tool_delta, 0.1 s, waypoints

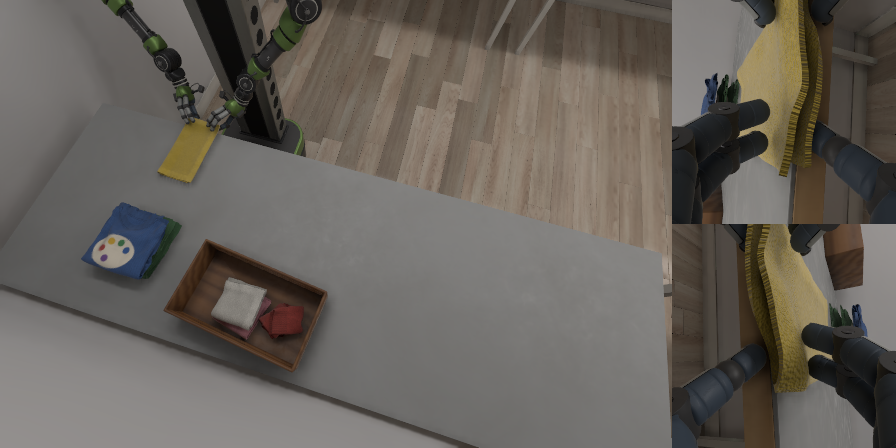R -568 1043 811, 29 26 -92, -8 -95 -29, 24, tips 0 -20 145, 12 20 147, -12 22 146. L -479 1043 783, -74 26 -63, 8 95 29, 20, tips 0 20 145, 12 -18 147, -12 -17 147. Base. Camera 1835, 1 94 34, 100 -1 0

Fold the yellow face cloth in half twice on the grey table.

R500501499500500500494t500504500i500496500m500497500 L500499500500500500494t500496500i500504500m500504500 B500500500
